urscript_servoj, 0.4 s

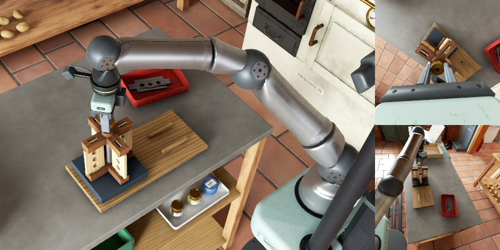R joints -28 47 58 48 -39 100 -157, 436 483 229, 0 0 -100, 71 -70 0, 32. Torso joints 371. Base. Camera -283 911 1183, 47 -46 -75, -62 -78 9
servoj([-0.4959, 0.8283, 1.0122, 0.8333, -0.6843, 1.7391, -2.7440])
rq_move(182)
set_torso([0.371])
set_base([0.000, 0.000, 0.0000])

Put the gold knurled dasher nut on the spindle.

servoj([-0.4850, 0.8285, 1.0124, 0.8635, -0.6813, 1.7148, -2.7355])
rq_move(210)
